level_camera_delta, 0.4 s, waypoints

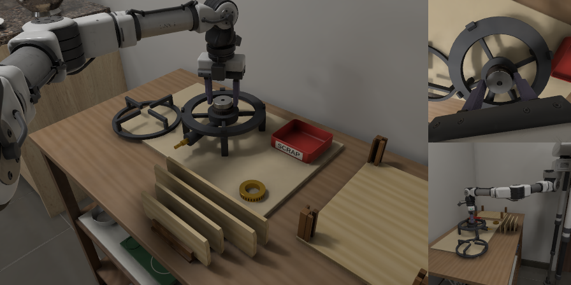R 0 457 814, -1 100 0, 97 1 -24, 58. Base. Camera 1329, -3 59 81, 100 5 0

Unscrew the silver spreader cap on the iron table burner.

R500500500500530500460 B500500500
